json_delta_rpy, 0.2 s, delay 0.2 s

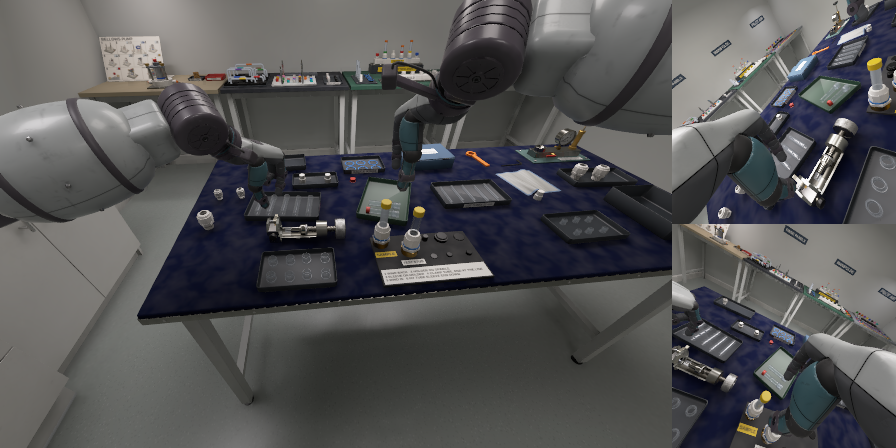R 722 -141 239, 1 7 -100, 100 -4 1, 37, tips 22 18 153, 21 98 155, 9 55 93. L 792 143 137, 7 1 -100, -88 46 -6, 17, tips 21 -32 153, 23 -84 155, 9 -54 93. Base. Head -1 40. Camera 258 -2 494, 76 -2 -65, -2 -100 0

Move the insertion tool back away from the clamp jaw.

{"right": {"position": {"x": -23.5, "y": -43.6, "z": 4.4}, "rotation": {"roll": -1.3, "pitch": 0.0, "yaw": -0.9}}}
